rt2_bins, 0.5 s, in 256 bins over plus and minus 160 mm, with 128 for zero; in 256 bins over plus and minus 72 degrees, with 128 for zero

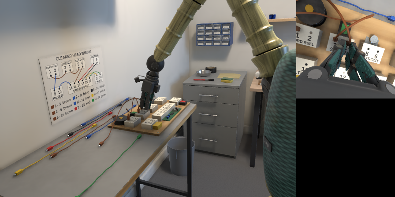R 626 -490 75, 28 -12 -95, -39 -92 0, 11. Camera 500 701 499, 9 -95 -31, -100 -7 -6

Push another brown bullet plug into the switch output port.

0 128 128 115 128 128 128 255
